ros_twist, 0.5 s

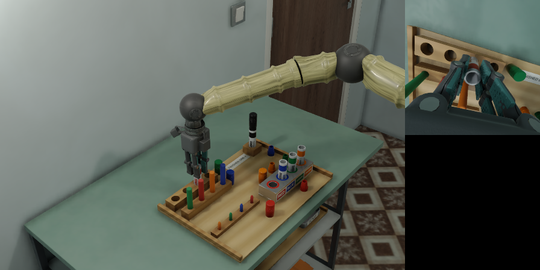R 914 0 96, 0 0 -100, -5 -100 0, 22. Camera 42 979 1105, 54 -63 -56, -77 -64 -3

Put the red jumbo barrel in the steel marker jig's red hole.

twist: {linear: {x: -0.004, y: -0.003, z: 0.106}, angular: {x: 0.00, y: 0.00, z: 0.00}}
gripper: {position: 0.018}
